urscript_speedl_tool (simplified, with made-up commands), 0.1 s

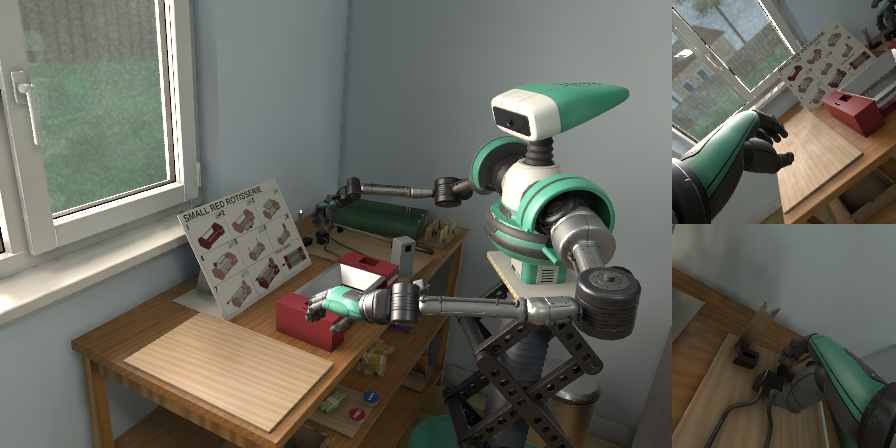R -11 713 1780, -9 99 10, -70 -13 70, 44, tips 15 18 124, 24 76 126, 6 77 125, -10 40 66, -22 39 59. L 23 587 920, -32 90 29, 69 43 -58, 26, tips 15 -39 125, 21 -80 126, 4 -80 125, -12 -81 122, -28 -83 109. Base. Camera 789, 2 37 93, 100 -5 0

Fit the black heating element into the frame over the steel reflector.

right: speedl(in_tool([-0.003, -0.012, 0.087, 0.00, 0.00, 0.00]), a=5)
right: rq_move(138)
right: set_thumb([0.000, 0.000, 0.000])
right: set_index([0.000, 0.000, 0.000])
right: set_middle([0.000, 0.000, 0.000])
right: set_ring([0.000, 0.000, 0.000])
right: set_little([0.000, 0.000, 0.000])
left: speedl(in_tool([0.000, 0.000, 0.000, 0.00, 0.00, 0.00]), a=5)
left: rq_move(186)
left: set_thumb([0.000, 0.000, 0.000])
left: set_index([0.000, 0.000, 0.000])
left: set_middle([0.000, 0.000, 0.000])
left: set_ring([0.000, 0.000, 0.000])
left: set_little([0.000, 0.000, 0.000])
set_base([0.000, 0.000, 0.00])
